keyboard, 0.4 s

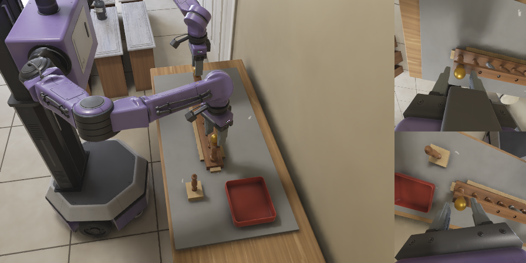R 57 826 710, 0 100 0, -63 0 78, 48. L -1 826 1055, -1 100 0, 21 0 -98, 48. Base. Camera 988, 0 75 66, 100 0 0

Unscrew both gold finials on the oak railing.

R> a1 f9 L> f9
